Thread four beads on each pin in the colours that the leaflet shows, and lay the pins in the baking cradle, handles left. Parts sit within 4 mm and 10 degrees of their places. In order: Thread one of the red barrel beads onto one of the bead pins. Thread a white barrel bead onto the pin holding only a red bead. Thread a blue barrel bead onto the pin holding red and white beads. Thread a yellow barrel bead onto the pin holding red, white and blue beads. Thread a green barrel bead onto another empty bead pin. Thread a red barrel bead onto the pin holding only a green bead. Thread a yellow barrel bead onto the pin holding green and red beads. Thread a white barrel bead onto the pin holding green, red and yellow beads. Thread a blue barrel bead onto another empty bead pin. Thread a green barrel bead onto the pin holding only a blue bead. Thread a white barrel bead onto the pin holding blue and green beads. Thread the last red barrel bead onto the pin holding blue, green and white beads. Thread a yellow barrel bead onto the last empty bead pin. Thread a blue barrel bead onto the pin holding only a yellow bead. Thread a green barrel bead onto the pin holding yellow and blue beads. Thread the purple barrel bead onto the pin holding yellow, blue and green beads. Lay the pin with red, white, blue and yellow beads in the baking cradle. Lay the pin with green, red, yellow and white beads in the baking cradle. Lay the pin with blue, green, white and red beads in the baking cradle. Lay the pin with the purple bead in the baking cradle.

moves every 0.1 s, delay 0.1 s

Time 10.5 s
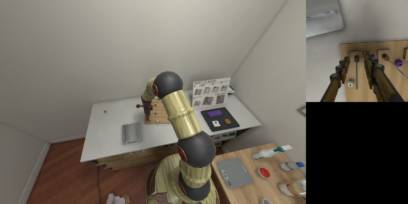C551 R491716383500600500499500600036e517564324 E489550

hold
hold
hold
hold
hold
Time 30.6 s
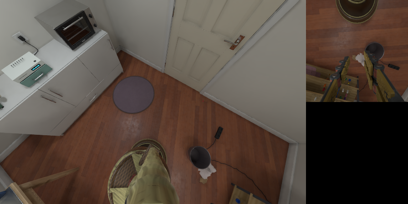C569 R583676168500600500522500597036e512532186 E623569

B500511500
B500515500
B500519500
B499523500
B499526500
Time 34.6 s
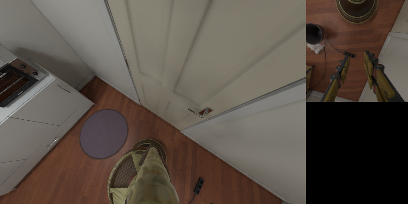C569 R583676168500600500522500597036e511532186 E623569

B500533500
B499529500
B499525500
B500522500
B500518500
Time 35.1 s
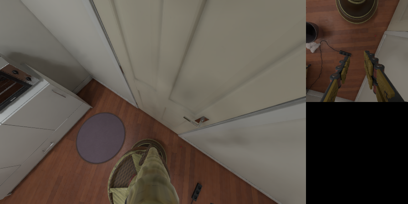C569 R583676168500600500522500597036e511532185 E623569

B499514500
B499510500
B500506500
hold
hold
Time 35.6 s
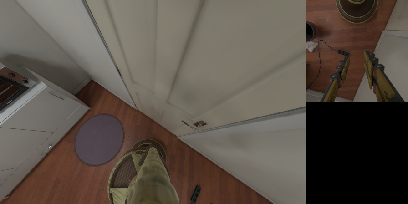C569 R583676168500600500522500597036e511531185 E623569

hold
hold
hold
R499500500
R499503499e503505499
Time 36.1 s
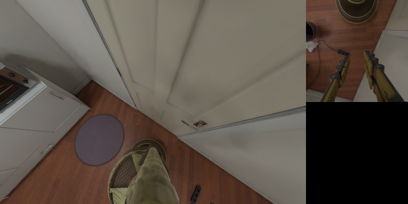C569 R583676169500600500522500597036e511532186 E623569

R498507499e502510500
R498512500e501515500
R498516500e502519500
R498521500e504522499
R499525500e506523499
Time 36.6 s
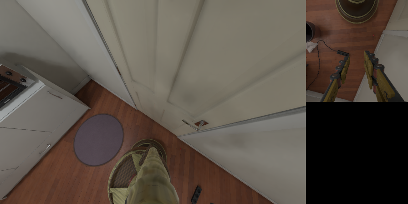C569 R583676169500600500522500597036e511532186 E623569

R499524500e505523499
R499521500e503522499
R498519500e502521499
R498518500e502520500
R498517499e501520500
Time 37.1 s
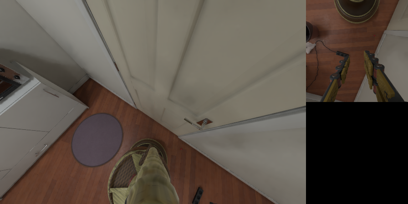C569 R583678169500600500522500597036e513532186 E623569

R499518499e502521500
R499520500e503522499
R499519500e502521500
R498517500e501520500
R498516500e501519500
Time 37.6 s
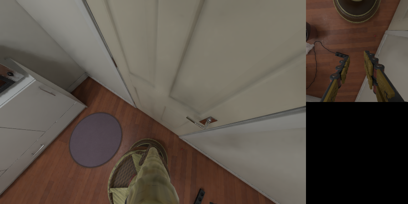C569 R583678169500600500522500597036e513532186 E623569

R498517500e502519499
R499517500e503520499
R499518499e503520499
R499518499e502520499
R499518500e502520500
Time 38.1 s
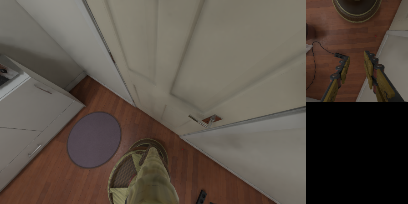C569 R583678169500600500522500597036e513532186 E623569

R499518500e502520500
R499517500e502520500
R499517500e502520500
R499517500e502520500
R498519500e502520499
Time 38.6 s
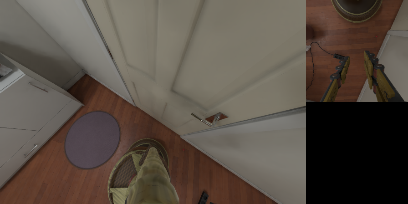C569 R583678169500600500522500597036e513532186 E623569

R498518500e502520500
R499515499e501519500
R499511499e498517500
R499507500e498513500
hold
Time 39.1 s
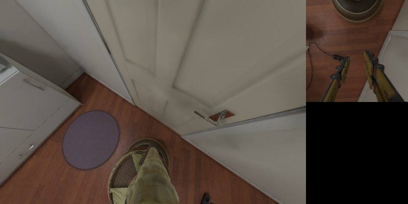C569 R583677169500600500522500597036e512532186 E623569

R499500500
hold
hold
hold
R501512505500498500500
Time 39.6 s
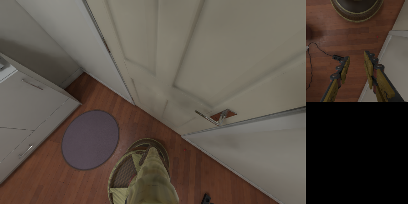C569 R583676169500600500522500597036e511532186 E623569

R503527511500496500500
R505540516500496500500
R506545519500496499500
R506548521500495499500
R506548521500495499500
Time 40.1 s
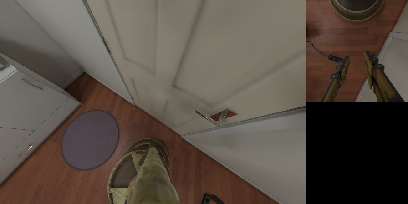C569 R585692175499600499517501599036e525538185 E623569

R506548520501495499500
R507548520501496499500
R507548520501496499500
R507548520500495499500
R506548520500495499500
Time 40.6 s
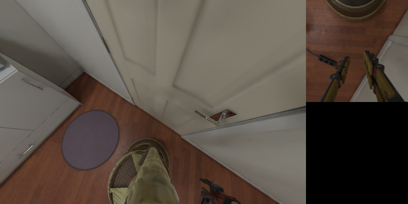C569 R589719186499600499509501600036e548554188 E623569

R506548521501495499500
R507548521501496499500
R507548520501496498500
R507548520501495498500
R506548521500495499500
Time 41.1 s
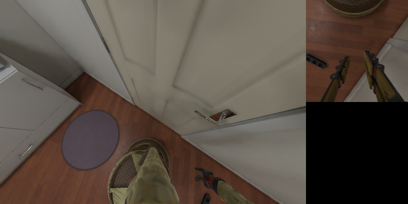C569 R593746197499600499500501600036e566575196 E623569

R507548521500496499500
R507548521501496499500
R507548520501495499500
R507548520501495499500
R506548520500495499500
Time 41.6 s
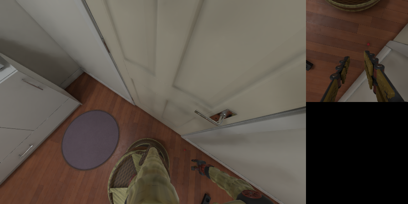C569 R596773208499600499492500600036e578601205 E623569

R507548519500496498500
R507549519501496498500
R506549517501495499500
R506549516501495499500
R506550515501496499500
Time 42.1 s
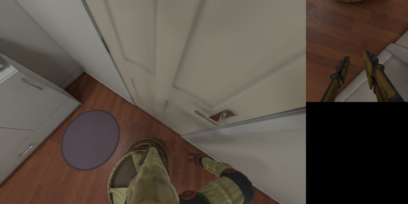C569 R599801217499600499483500599036e583628214 E623569

R505550514500496499500
R505549512500495498500
R504542510501495498500
R503532507501496499500
R503516504
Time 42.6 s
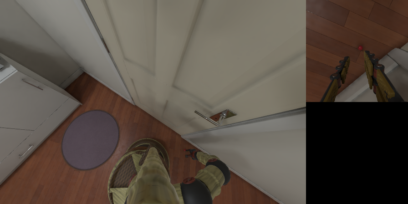C569 R601828224499600499475500597036e582655218 E623569

R501504501500499499500
hold
R500498500
R499499500500499500500
R500503501500492500500
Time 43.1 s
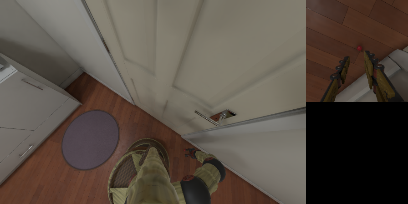C569 R602832225500600500473500596036e581660219 E623569

R501507502500485500500
R499512502499482500500
R499514502499482501500
R500515503500482500500
R500514504500482500500
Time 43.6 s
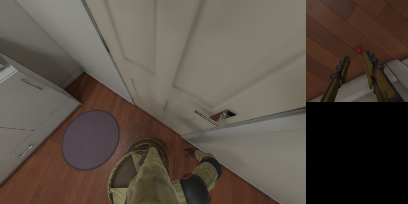C569 R602838226499600498450501586036e580666220 E623569

R499515503499482500500
R501515503499481500500
R500515503499482500500
R500514503499482500500
R499514503500482500500
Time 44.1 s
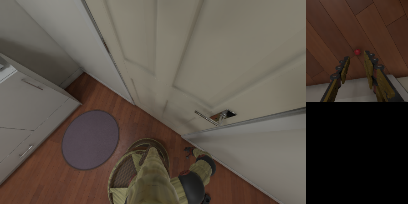C569 R603847228498600497423501564036e578676221 E623569

R500514503500482500500
R500512502499482500500
R500508502499483500500
R500503501500489500500
hold
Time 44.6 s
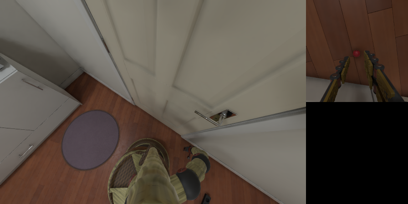C569 R603855229498600495406500535036e575685222 E623569

hold
hold
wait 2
R501498500
hold
hold
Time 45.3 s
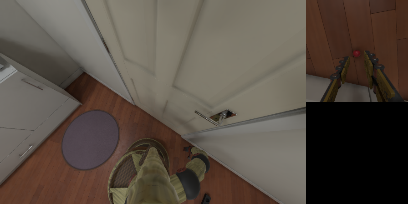C569 R603855229499600495405500532036e575685222 E623569

R500498500
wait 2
R498502499504502499500
R498506497507503497500
R497507494509504496500
R497508492510505496500
R498508493511505496500
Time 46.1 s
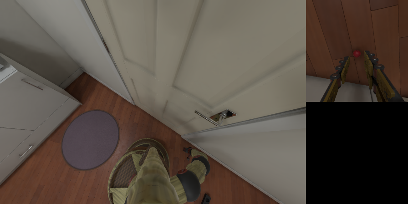C569 R603858228502600504406500535036e575687217 E623569

R498507495511505495500
R498509497507503496500
R499511498
R500510500
R499507500
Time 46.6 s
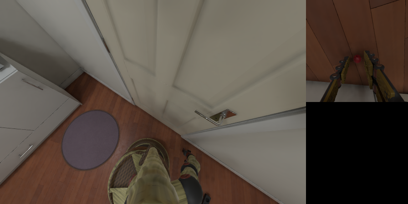C569 R602864226508598517409500542036e560698206 E623569

R500503500
hold
hold
R499498500500500500480
hold
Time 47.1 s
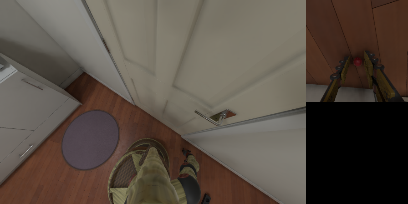C569 R602866226508598517409500541036e559701206 E623569

hold
hold
hold
hold
hold
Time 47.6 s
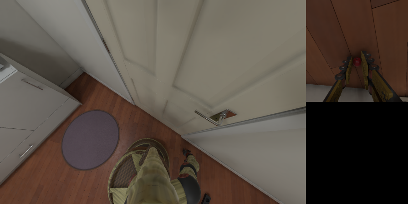C569 R602866226508598517409500541021e559701206 E623569

hold
R499497500500500500494
R499491500
R500483499
R500471497
R497462494
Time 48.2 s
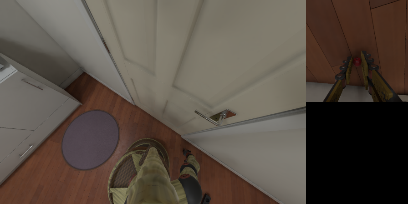C569 R602863226508598517409500542021e559697206 E623569

R496459489
R495462485
R495469485
R495477489
R497488494
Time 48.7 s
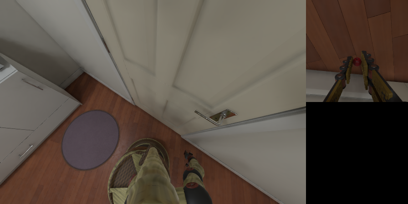C569 R600844220508598517409500541021e558678202 E623569

hold
hold
hold
R498483495500507500500
R496467490500514501500
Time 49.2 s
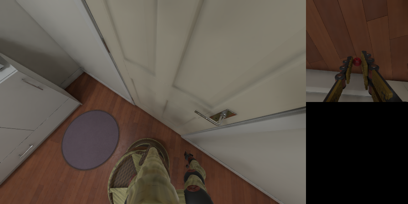C569 R599841219508598517409500541021e558675202 E623569

R496455486500517502500
R494451484500517503500
R493448483500517503500
R492446483500517503500
R493445482499517503500
